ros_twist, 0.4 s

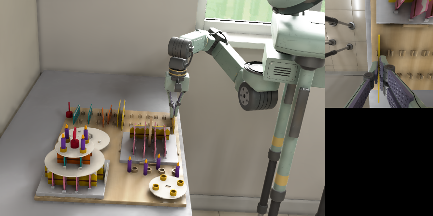R 518 52 871, 0 0 -100, 98 21 0, 2. Camera 336 1499 1570, 14 -89 -43, -98 -19 7

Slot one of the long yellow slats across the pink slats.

twist: {linear: {x: 0.015, y: 0.039, z: 0.123}, angular: {x: 0.00, y: 0.00, z: -0.36}}
gripper: {position: 0.000}
